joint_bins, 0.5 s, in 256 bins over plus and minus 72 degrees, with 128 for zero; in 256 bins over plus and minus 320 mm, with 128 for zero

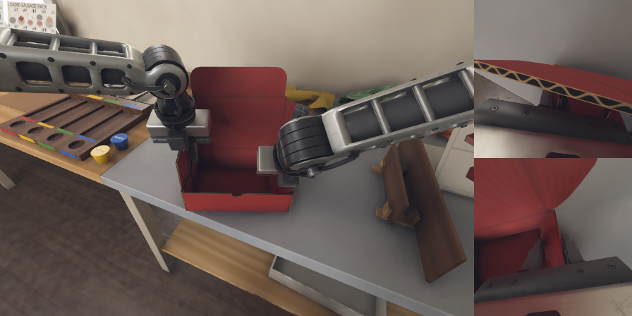R joints 110 25 -121 118 -122 66 -77, 475 -80 41, 59 0 -81, 1 -100 1, 40. L joints 108 33 -111 100 -87 72 -113, 486 121 66, 21 -1 -98, 1 -100 1, 5. Torso joints 299. Base. Head 2 41. Camera 124 3 380, 76 3 -65, 4 -100 0

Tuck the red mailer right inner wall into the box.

125 129 123 135 107 134 141 23 128 128 128 128 128 128 128 0 128 128 128 128 128 128
